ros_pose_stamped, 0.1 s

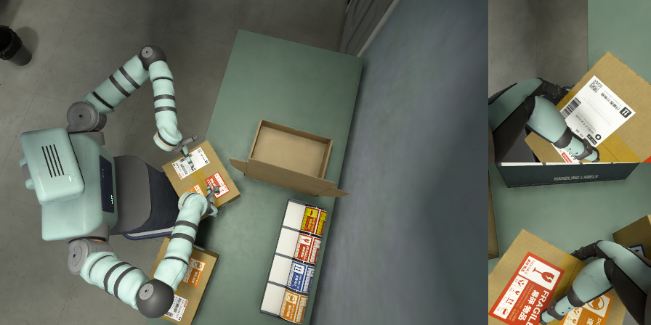R 458 -88 139, 9 60 -80, 22 -79 -57, 81, tips 13 -10 103, 18 90 104, 4 94 104. L 379 80 142, 25 -60 -76, 29 -70 65, 81, tips 12 11 103, 18 -89 104, 4 -90 105. Base. Camera 564 -199 1270, 2 20 -98, 99 -15 -1
right_pose: {position: {x: 0.4576, y: -0.0878, z: 0.1393}, orientation: {x: -0.944, y: -0.093, z: -0.077, w: 0.308}}
right_gripper: {position: 0.0806}
right_thumb: {thumb_x: 0.0127, thumb_y: -0.0103, thumb_z: 0.1033}
right_index: {index_x: 0.0179, index_y: 0.0902, index_z: 0.1038}
right_middle: {middle_x: 0.0040, middle_y: 0.0940, middle_z: 0.1041}
left_pose: {position: {x: 0.3792, y: 0.0797, z: 0.1417}, orientation: {x: 0.920, y: 0.184, z: 0.066, w: 0.339}}
left_gripper: {position: 0.0806}
left_thumb: {thumb_x: 0.0123, thumb_y: 0.0106, thumb_z: 0.1028}
left_index: {index_x: 0.0180, index_y: -0.0891, index_z: 0.1042}
left_middle: {middle_x: 0.0037, middle_y: -0.0899, middle_z: 0.1052}
base: {forward: 0.0000, left: 0.0000, turn_left: 0.000}

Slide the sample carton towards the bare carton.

right_pose: {position: {x: 0.4707, y: -0.0946, z: 0.1400}, orientation: {x: -0.931, y: -0.162, z: -0.055, w: 0.321}}
right_gripper: {position: 0.0736}
right_thumb: {thumb_x: 0.0128, thumb_y: -0.0104, thumb_z: 0.1035}
right_index: {index_x: 0.0167, index_y: 0.0789, index_z: 0.1075}
right_middle: {middle_x: 0.0028, middle_y: 0.0633, middle_z: 0.1059}
left_pose: {position: {x: 0.3749, y: 0.0476, z: 0.1426}, orientation: {x: 0.899, y: 0.250, z: 0.094, w: 0.347}}
left_gripper: {position: 0.0729}
left_thumb: {thumb_x: 0.0124, thumb_y: 0.0111, thumb_z: 0.1029}
left_index: {index_x: 0.0169, index_y: -0.0725, index_z: 0.1083}
left_middle: {middle_x: 0.0041, middle_y: -0.0702, middle_z: 0.1061}
